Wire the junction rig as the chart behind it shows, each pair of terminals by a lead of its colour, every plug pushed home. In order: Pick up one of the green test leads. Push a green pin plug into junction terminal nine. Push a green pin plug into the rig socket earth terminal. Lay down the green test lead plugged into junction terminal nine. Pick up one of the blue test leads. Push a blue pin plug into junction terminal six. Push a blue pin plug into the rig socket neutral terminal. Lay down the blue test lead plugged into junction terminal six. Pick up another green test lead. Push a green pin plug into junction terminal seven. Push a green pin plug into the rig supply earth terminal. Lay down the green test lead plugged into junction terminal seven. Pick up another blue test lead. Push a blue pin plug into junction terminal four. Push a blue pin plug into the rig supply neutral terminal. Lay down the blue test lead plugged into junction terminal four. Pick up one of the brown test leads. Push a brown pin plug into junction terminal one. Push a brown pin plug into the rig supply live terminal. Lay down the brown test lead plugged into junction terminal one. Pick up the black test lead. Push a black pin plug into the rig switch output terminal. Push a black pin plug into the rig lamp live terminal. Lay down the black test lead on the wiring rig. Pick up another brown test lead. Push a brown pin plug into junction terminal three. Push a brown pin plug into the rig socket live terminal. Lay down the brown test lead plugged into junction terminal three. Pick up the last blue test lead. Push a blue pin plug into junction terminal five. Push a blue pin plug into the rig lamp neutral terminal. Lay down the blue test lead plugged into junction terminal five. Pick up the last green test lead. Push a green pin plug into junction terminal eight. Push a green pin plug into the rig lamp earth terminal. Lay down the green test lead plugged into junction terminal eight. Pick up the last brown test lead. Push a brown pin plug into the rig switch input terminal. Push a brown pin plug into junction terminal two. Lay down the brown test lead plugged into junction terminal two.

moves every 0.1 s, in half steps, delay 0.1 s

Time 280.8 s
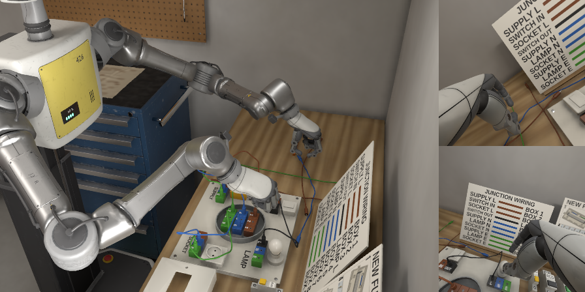C533 R527682463514593533592500460014t515529635i517572636m507547580r489543571e423658409 L570709546498600500403499525006t517466622i518434623m507453580r489456571e485668617

L505592533503474497500
L502572521501482497500
L501546513499490498500
L499520507
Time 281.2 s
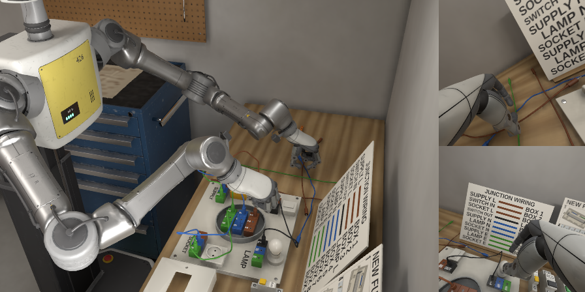C533 R527682463514593533592500460014t515529635i517572636m507547580r489543571e423657409 L572724551500600500401500511007t517466622i518433624m507453580r489456571e480675614

L499504503
L497498499502500499500
hold
hold
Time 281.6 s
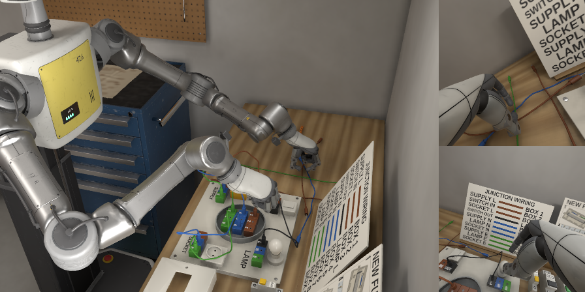C533 R527682463514593533592500460014t515529635i517572636m507547580r489543571e423657409 L572725552500600501401500511007t517466622i518433624m507453580r489456571e480675614

hold
hold
L499496498
hold
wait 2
